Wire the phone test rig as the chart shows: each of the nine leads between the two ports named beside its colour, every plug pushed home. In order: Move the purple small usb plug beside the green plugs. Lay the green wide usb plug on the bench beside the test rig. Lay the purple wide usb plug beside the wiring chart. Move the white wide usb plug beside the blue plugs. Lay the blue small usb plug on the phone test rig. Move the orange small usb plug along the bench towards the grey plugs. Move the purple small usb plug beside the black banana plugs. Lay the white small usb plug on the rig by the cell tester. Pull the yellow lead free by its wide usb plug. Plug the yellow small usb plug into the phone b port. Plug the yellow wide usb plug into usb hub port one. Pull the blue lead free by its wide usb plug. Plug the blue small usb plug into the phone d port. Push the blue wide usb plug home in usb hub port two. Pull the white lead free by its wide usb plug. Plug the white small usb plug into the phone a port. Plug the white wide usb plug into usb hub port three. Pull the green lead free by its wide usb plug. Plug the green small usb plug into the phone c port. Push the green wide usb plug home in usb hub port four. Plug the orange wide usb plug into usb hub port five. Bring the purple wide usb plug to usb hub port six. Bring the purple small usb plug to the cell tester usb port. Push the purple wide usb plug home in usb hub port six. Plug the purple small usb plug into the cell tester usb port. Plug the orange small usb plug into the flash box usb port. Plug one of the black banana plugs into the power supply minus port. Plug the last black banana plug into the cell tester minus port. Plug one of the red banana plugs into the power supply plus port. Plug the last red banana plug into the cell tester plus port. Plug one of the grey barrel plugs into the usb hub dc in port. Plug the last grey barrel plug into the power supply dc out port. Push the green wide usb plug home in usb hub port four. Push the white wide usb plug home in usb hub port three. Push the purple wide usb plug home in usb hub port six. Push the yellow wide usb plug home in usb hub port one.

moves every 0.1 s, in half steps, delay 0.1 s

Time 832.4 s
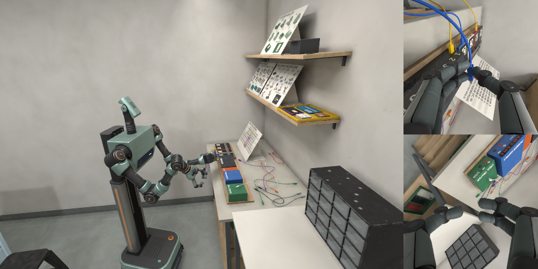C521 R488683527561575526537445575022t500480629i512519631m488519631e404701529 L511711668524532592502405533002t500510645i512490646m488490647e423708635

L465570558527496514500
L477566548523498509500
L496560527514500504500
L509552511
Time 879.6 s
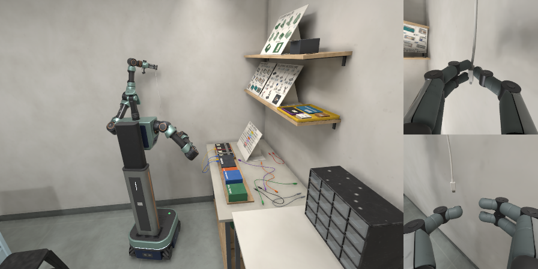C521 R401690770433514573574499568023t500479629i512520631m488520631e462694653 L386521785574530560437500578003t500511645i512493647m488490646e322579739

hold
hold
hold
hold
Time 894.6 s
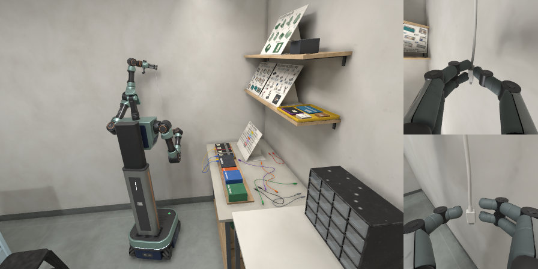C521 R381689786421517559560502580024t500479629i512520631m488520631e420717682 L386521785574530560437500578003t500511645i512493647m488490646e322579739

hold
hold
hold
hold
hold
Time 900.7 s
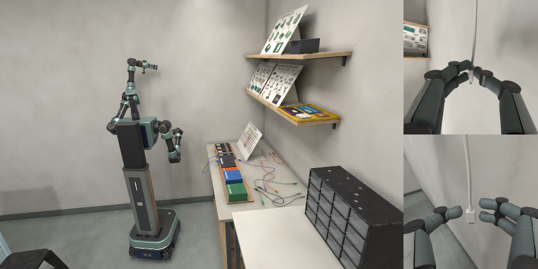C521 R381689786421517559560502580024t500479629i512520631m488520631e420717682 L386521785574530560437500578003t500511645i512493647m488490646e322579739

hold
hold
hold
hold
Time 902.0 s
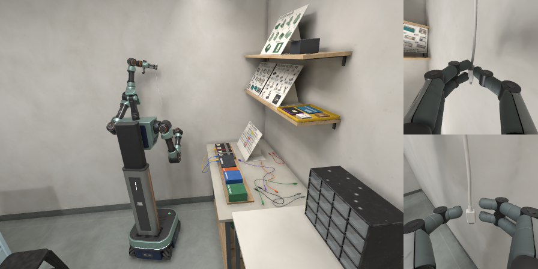C521 R381689786421517559560502580024t500479629i512520631m488520631e420717682 L386521785574530560437500578003t500511645i512493647m488490646e322579739

R502496493508506509500
hold
hold
hold
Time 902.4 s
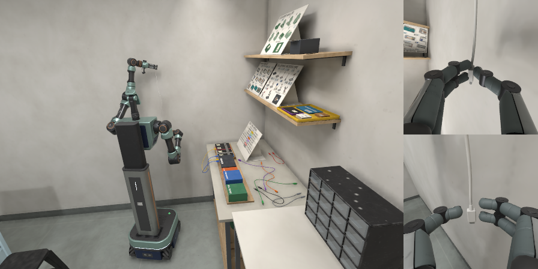C521 R382688785423510562563501578024t500479629i512520631m488520631e420717677 L386521785574530560437500578003t500511645i512493647m488490646e322579739

hold
hold
hold
hold
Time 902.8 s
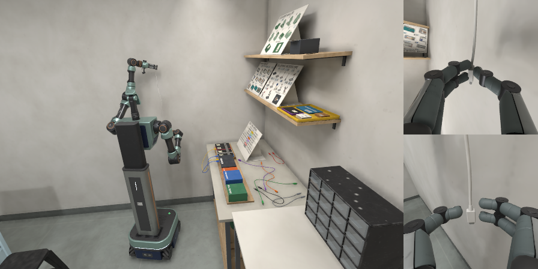C521 R381688785423510562563501578024t500479629i512520631m488520631e419717677 L386521785574530560437500578003t500511645i512493647m488490646e322579739

hold
hold
hold
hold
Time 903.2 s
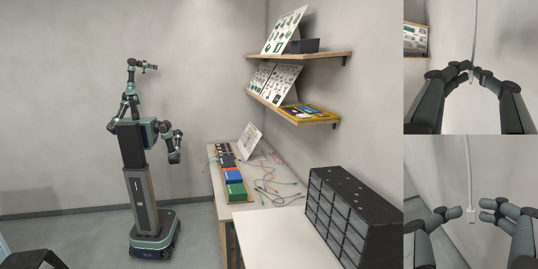C521 R381688785423510562563501578024t500479629i512520631m488520631e419717677 L386521785574530560437500578003t500511645i512493647m488490646e322579739

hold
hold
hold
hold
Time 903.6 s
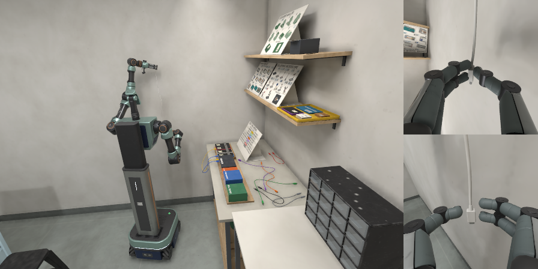C521 R381688785423510562563501578024t500479629i512520631m488520631e419717677 L386521785574530560437500578003t500511645i512493647m488490646e322579739

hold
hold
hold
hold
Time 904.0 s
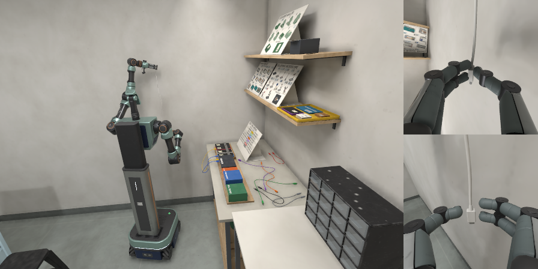C521 R381688785423510562563501578024t500479629i512520631m488520631e419717677 L386521785574530560437500578003t500511645i512493647m488490646e322579739

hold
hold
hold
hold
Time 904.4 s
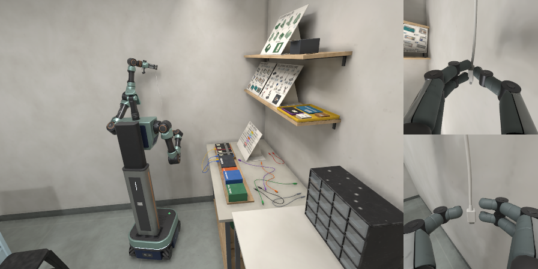C521 R381688785423510562563501578024t500479629i512520631m488520631e419717677 L386521785574530560437500578003t500511645i512493647m488490646e322579739

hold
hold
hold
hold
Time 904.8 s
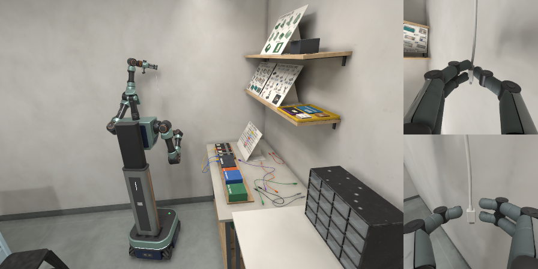C521 R381688785423510562563501578024t500479629i512520631m488520631e419717677 L386521785574530560437500578003t500511645i512493647m488490646e322579739

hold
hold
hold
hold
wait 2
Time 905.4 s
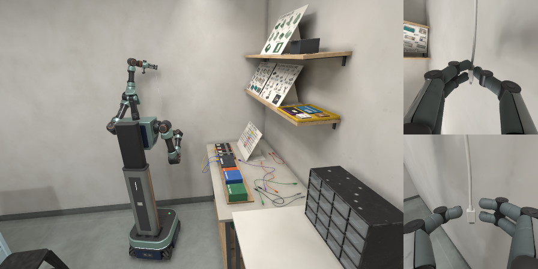C521 R381688785423510562563501578024t500479629i512520631m488520631e419717677 L386521785574530560437500578003t500511645i512493647m488490646e322579739

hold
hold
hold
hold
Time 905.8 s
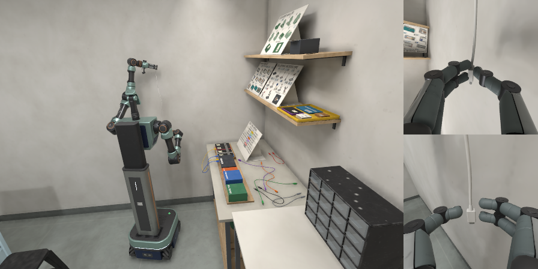C521 R381688785423510562563501578024t500479629i512520631m488520631e419717677 L386521785574530560437500578003t500511645i512493647m488490646e322579739

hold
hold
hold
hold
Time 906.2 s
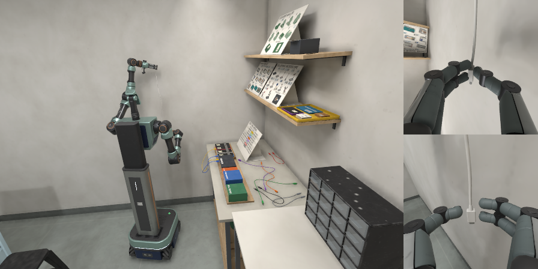C521 R381688785423510562563501578024t500479629i512520631m488520631e419717677 L386521785574530560437500578003t500511645i512493647m488490646e322579739

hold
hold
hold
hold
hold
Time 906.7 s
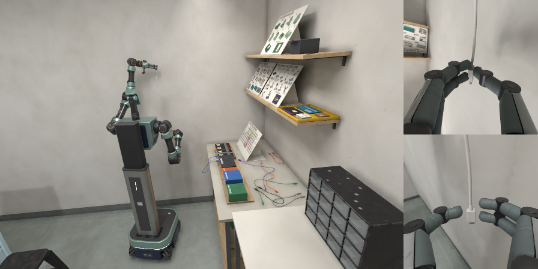C521 R381688785423510562563501578024t500479629i512520631m488520631e419717677 L386521785574530560437500578003t500511645i512493647m488490646e322579739

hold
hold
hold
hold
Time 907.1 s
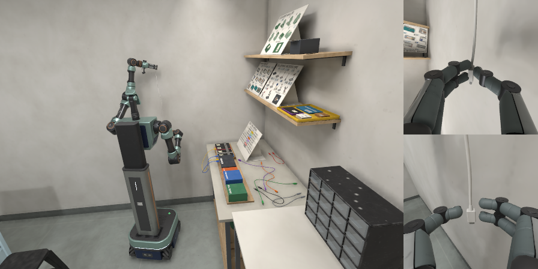C521 R381688785423510562563501578024t500479629i512520631m488520631e419717677 L386521785574530560437500578003t500511645i512493647m488490646e322579739

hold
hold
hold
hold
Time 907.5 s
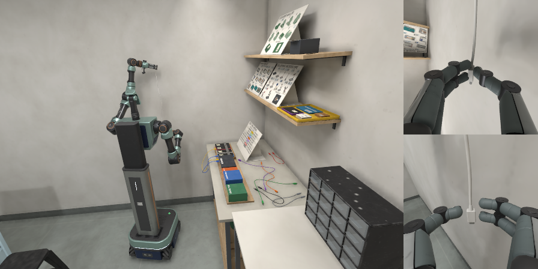C521 R381688785423510562563501578024t500479629i512520631m488520631e419717677 L386521785574530560437500578003t500511645i512493647m488490646e322579739

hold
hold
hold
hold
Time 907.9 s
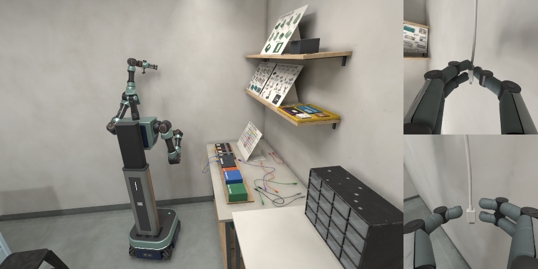C521 R381688785423510562563501578024t500479629i512520631m488520631e419717677 L386521785574530560437500578003t500511645i512493647m488490646e322579739

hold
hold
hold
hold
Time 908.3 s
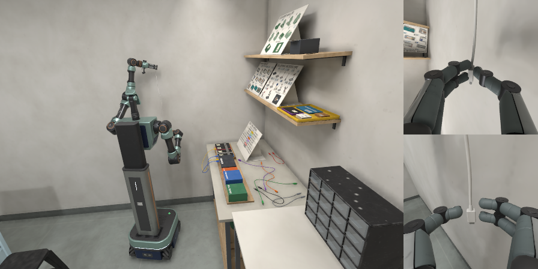C521 R381688785423510562563501578024t500479629i512520631m488520631e419717677 L386521785574530560437500578003t500511645i512493647m488490646e322579739

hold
Rt500505500i500495500m500495500
hold
Rt500505500i500495500m500495500
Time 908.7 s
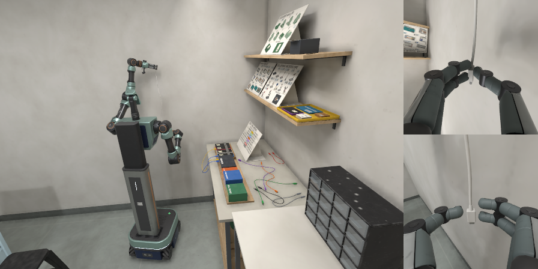C521 R381688785423510562563501578019t500481629i512518631m488518631e419717677 L386521785574530560437500578003t500511645i512493647m488490646e322579739

Rt500503500i500495500m500495500
Rt500502500i500495500m500495500
Rt500503500i500495500m500495500
Rt500503500i500495500m500495500
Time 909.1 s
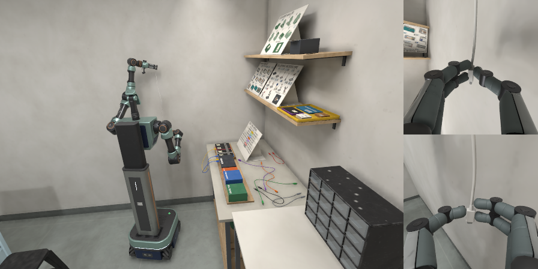C521 R381688785423510562563501578010t500485630i512512631m488512631e419717677 L386521785574530560437500578003t500511645i512493647m488490646e322579739

Rt500499500i500494500m500500499
Rt500501499i500498499m500498499
Rt500504498i500497498m500496498
hold
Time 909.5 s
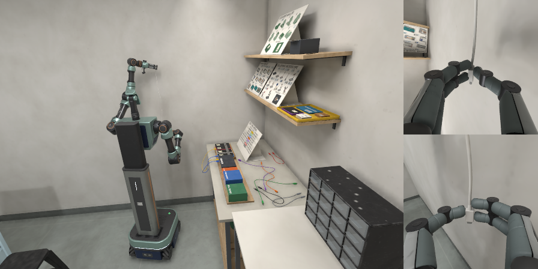C521 R381688785423510562563501578008t500485630i512509631m488511631e419717677 L386521785574530560437500578003t500511645i512493647m488490646e322579739

Rt500505498m500496498
hold
hold
hold
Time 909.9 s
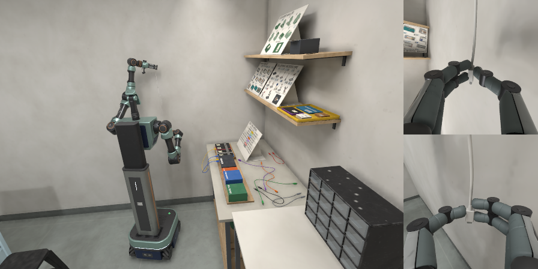C521 R381688785423510562563501578007t500486630i512509631m488511631e419717677 L386521785574530560437500578003t500511645i512493647m488490646e322579739

hold
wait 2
Rt500507496i500495497m500494497
Rt500511494i500492495m500491495
Rt500512492i500491494m500489494
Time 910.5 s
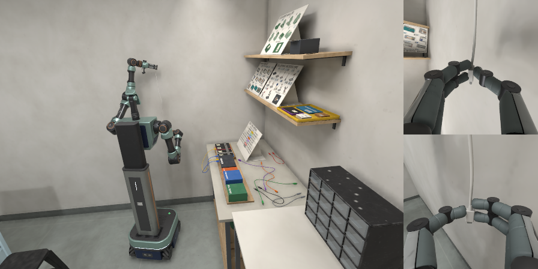C521 R381688785423510562563501578006t500486630i512509631m488511631e419717677 L386521785574530560437500578003t500511645i512493647m488490646e322579739

Rt500512493i500491495
hold
R499494498503498497500 L496502498499500498500
R497472503512494490500 L490518498490502491500
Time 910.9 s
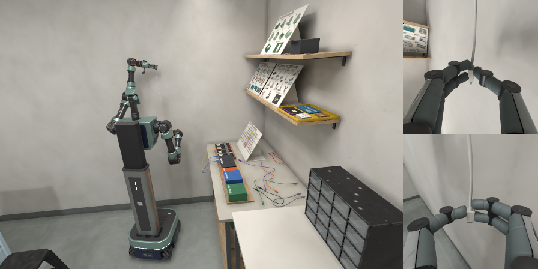C521 R381688785422510562563501578005t500487629i512508630m488510631e420717677 L386521785574530560437500578003t500511645i512493647m488490646e322579739

R498448507522490482500 L483536498476504481500
R498438510528488477500 L478550505471504477500t500486494m500511496
R498438510528488477500 L475556508468504477500t500484492i500513494m500513494
R498438507528490477500 L472564507468504477500t500483491i500514493m500514493
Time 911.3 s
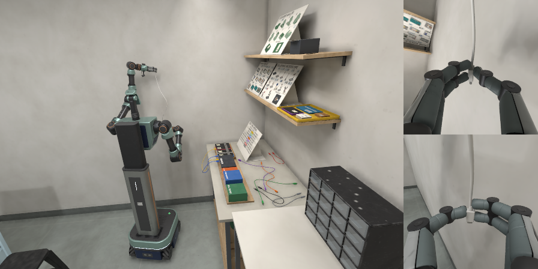C521 R381678787419511558556481581005t500487629i512508630m488510631e423716685 L383529785580529553440521578003t500511645i512492647m488490647e323588748

R499436506529490476500 L470568504468502477500t500482491i500515493m500515493
R499436506529490476500 L470576507469502479500
R499436506529490476500 L468582511469502479500
R499438506529492476500 L469588516468500480500
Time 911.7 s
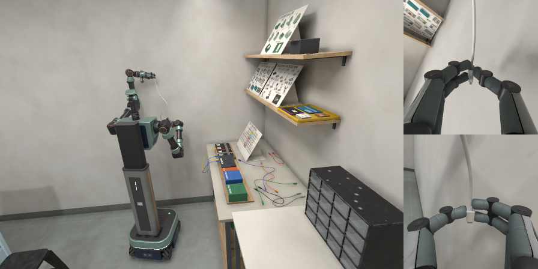C521 R381665788417513555544455578005t500487629i512508630m488510631e426712697 L377544787585526546447547571002t500511645i512493647m488491646e322605760

R501436507530492477500 L469594516466500478500
R502436506529492476500 L471598512466500478500
R503436503529492476500 L472598510468500480500
R503434503529494476500 L474598509468500480500
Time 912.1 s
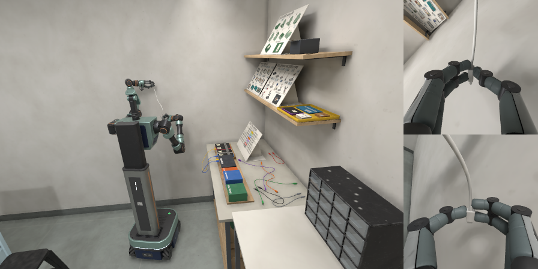C521 R382652790417517553530433568005t500487629i512508630m488510631e429707709 L371564790589522541457571556002t500511645i512493647m488491646e320628767

R502434506529494476500 L477602506466500481500
R502432506529494476500 L477602504466498481500
R502430506529494476500 L481600503466498481500
R502426506529496476500 L484596500465500483500t500487494i500511495m500511496
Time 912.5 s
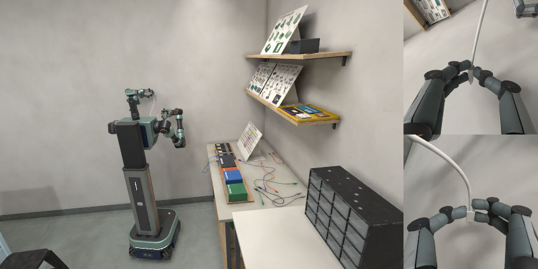C521 R383639792418520553513416553005t500487629i512508630m488510631e431698722 L366586792591518537468588536002t500511645i512493647m488491646e316651768

R502424506529496476500 L485592497466500484500m500510496
R501422504530496477500 L485592494466498484500
R501420504530496477500 L488590495465498483500
R500418503529496476500 L491582492466500484500
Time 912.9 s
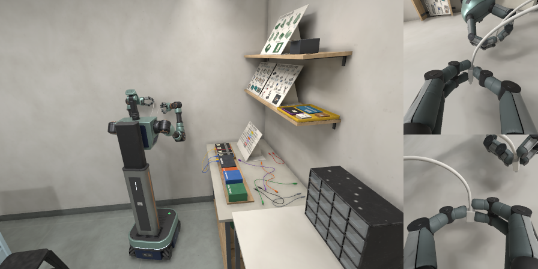C521 R383623794419523555496406534005t500487629i512508630m488510631e431686734 L364606792593515534480597513002t500511645i512493647m488490647e311673762

R498412504531496474500 L492582491464500485500
R494408502531496474500 L491578492464500485500
R493408501529496476500 L491576492464498485500
R489406499529496476500 L492572491464498485500
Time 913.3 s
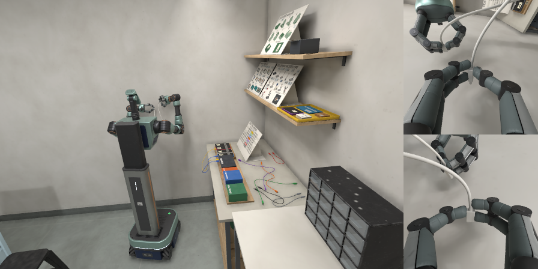C521 R383605795422525557478403512005t500487629i512508630m488510631e429670744 L362623791594512531491599487002t500511645i512492647m488490647e306690752

R486404496529496476500 L494572489464498485500
R482402494529496476500 L494568489464498485500
R480404491528496474500 L494564489466498487500
R474404488528496474500 L492564491464498488500
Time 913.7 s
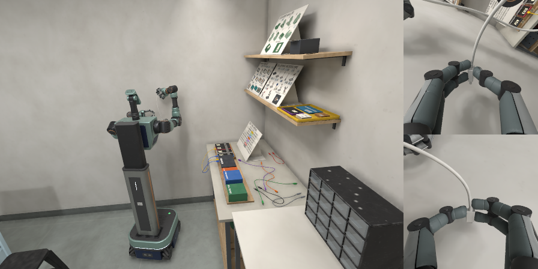C521 R380585795425527560461409491005t500487629i512508630m488510631e424650751 L361638789595510530502592462002t500511645i512492647m488490647e301702739

R470406486528496474500 L492564491463496487500
R466408484527496473500 L492562491463496487500
R463410481527496473500 L494562489464496488500
R462416479527496473500 L494562489464496488500
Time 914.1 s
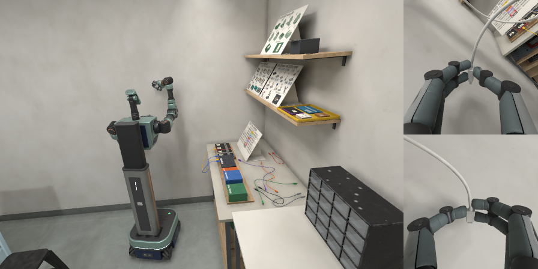C521 R374566792428530563444422473005t500487629i512508630m488510631e417630753 L359652788595509530512578439002t500511645i512493647m488490647e295710726

R462420479525496471500 L494560489464494488500
R461424478525496471500 L491562489464494488500
R461430475525498471500 L491562489464494488500
R463436474524500472500 L493560488465494490500
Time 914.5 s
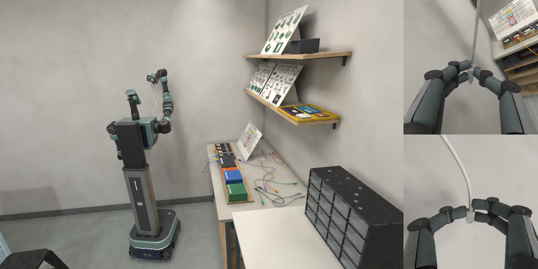C521 R366550789433533566431441458005t500487629i512508630m488510631e409611749 L357665786595509531521558421002t500511645i512492647m488490647e291715713

R464438473524500470500 L493562488463494489500
R468444474524500470500 L490560485464494491500
R471446475524500470500 L490562485464492491500
R474450475524502470500 L490560485464492491500
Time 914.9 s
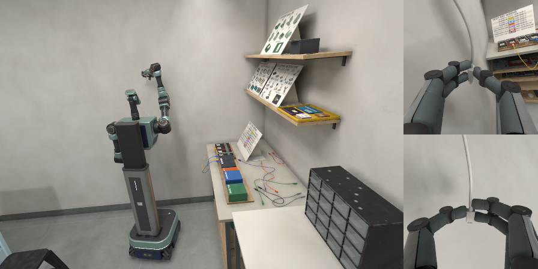C521 R358538784440536572420466450005t500487629i512508630m488510631e402597742 L355678783594510533528534410002t500511645i512492647m488490647e287717701

R478450474524504470500 L492562484463492489500
R481452474524504470500 L490562482464492491500
R485458476521504472500 L489556481467492491500
R492472484514502483500 L494536487478496495500
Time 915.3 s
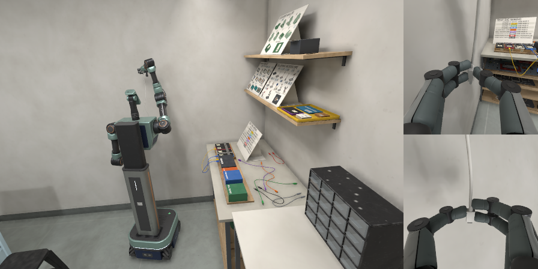C521 R354528780450536579415494448005t500487629i512508630m488510631e397586734 L353692780592513536535507407002t500511645i512493647m488490647e284717690

hold
Lt500486493i500512494m500512494
Lt500484492i500514494m500514494
Lt500482491i500515493m500515493
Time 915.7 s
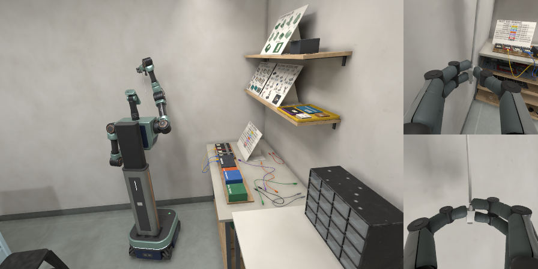C521 R353526779452535581414500449005t500487629i512509631m488511631e395583731 L353695779592513536536500407002t500511645i512493646m488491646e282717687

hold
hold
hold
Lt500485493i500511495m500512495
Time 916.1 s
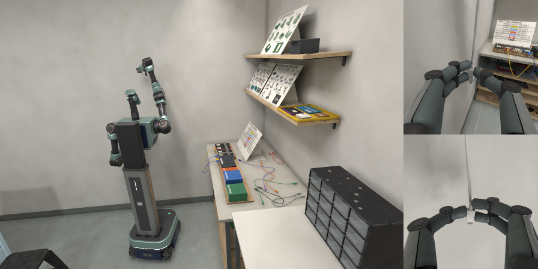C521 R353526779452534581414500449005t500487629i512509631m488511631e395583731 L353694779592513536536500407002t500511645i512493646m488491646e282717686

L500502500t500495497i500502498m500503498
Lt500504500i500493500m500495500
Lt500506501i500491500m500493500
Lt500507501i500491500m500493500
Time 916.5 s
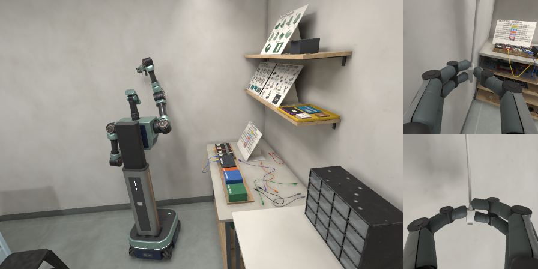C521 R353526779452534581414500449005t500487629i512509631m488511631e395583731 L353695780592513536536500407008t500513645i512489646m488488646e282717687

Li500495500m500496500
R502500496 Lt500501500i500498500
hold
L500498497i500501500
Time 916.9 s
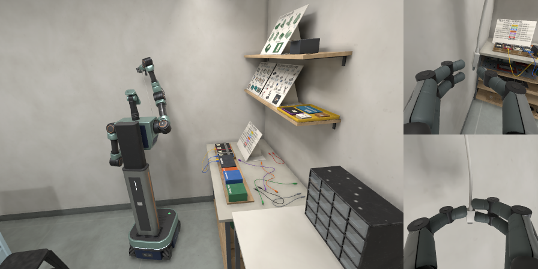C521 R353526778452534581414500449005t500487629i512509631m488511631e396583731 L353695779592514536536500407018t500518646i512483646m488483646e282717687

hold
hold
hold
L493498495
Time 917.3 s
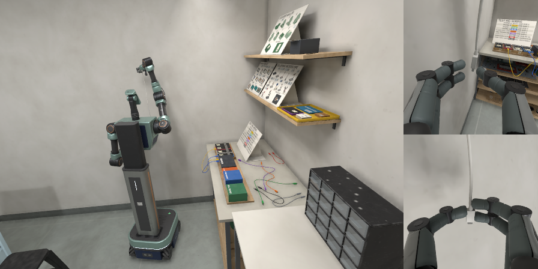C521 R353526779452535581414500449005t500487629i512509631m488511631e396583731 L352695779592514536536500407017t500518646i512484646m488483646e282717686

L486498493
L474498488
L459498482
L451498478
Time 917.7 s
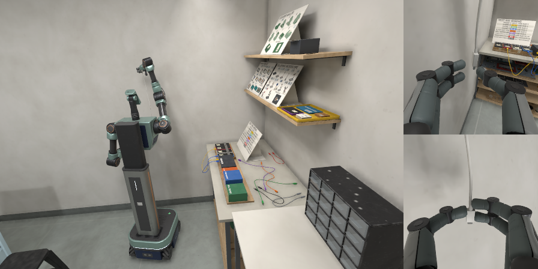C521 R353526779452535580414500449005t500487629i512509631m488511631e396583731 L348695778592514536536500407017t500518646i512484646m488483646e275716686

L450498477
L451500476
L455500477
L469500484
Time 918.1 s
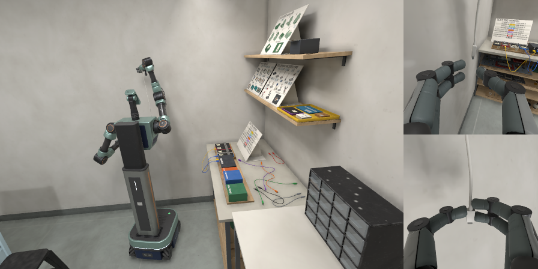C521 R353526779452535580414500449005t500487629i512509631m488511631e396583731 L338695773592514536536500407017t500518646i512484646m488483646e249705684

L486498493
hold
L503498497
hold
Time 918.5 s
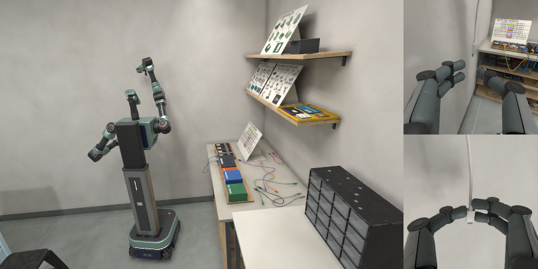C521 R353526779452535580414500449005t500487629i512509631m488511631e396583731 L334695772592514536536500407017t500518646i512484646m488483646e238697684

hold
hold
hold
hold
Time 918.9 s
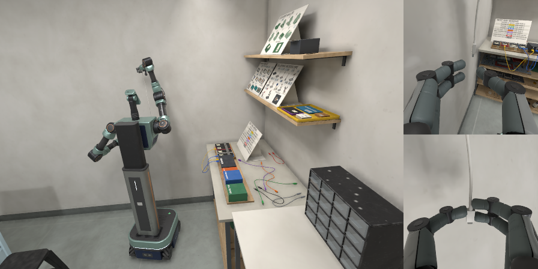C521 R353526779452535581414500449005t500487629i512509631m488511631e396583731 L334695772592514536536500407017t500518646i512484646m488483646e238697684

hold
hold
hold
hold
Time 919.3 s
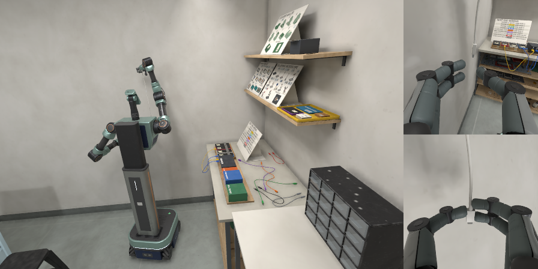C521 R353526779452535580414500449005t500487629i512509631m488511631e396583731 L334695772592514536536500407017t500518646i512484646m488483646e238697684

hold
hold
hold
hold
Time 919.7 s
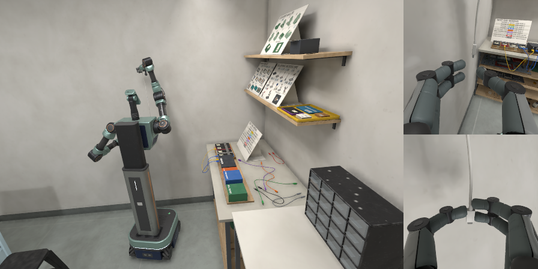C521 R353526779452535580414500449005t500487629i512509631m488511631e396583731 L334695772592514536536500407017t500518646i512484646m488483646e238697684

hold
hold
L506496498500502503500
L521488503499508511500
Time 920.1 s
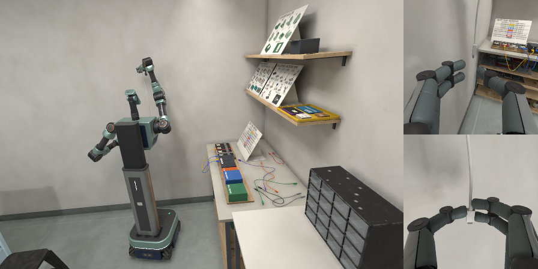C521 R353526779452535580414500449005t500487629i512509631m488511631e396583731 L334695772592514536536500407017t500518646i512484646m488483646e238697684

L539478512498514523500
L549474519496518529500
L549474519496518532500
L547476518496516529500
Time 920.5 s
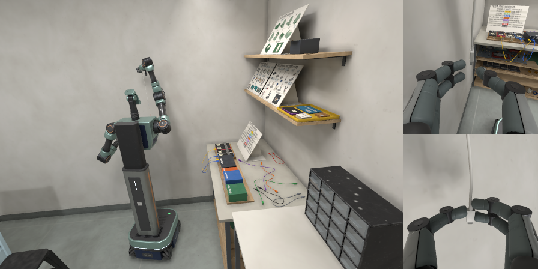C521 R353526779452535581414500449005t500487629i512509631m488511631e396583731 L342692775592529526526503404017t500518646i512484646m488483646e253708694

L544480515496516527500
L540494508496510517500
L537508503498504507500
L534514500
